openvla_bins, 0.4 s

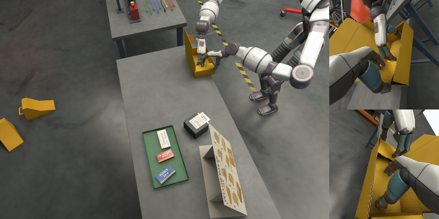R 283 -401 1899, -5 58 81, -10 81 -58, 102, tips 20 -4 153, 29 120 154, 6 118 154. L 326 -319 1767, -27 72 64, 79 55 -29, 67, tips 21 -15 153, 29 -105 154, 6 -99 154. Base. Camera 2149, -8 -58 -81

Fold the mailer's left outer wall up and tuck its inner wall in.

128 128 128 128 128 128 211 128 128 128 128 128 128 128 128 128 129 131 134 113 160 127 131 128 128 128 128 131 128 127 131 128 128 128 128
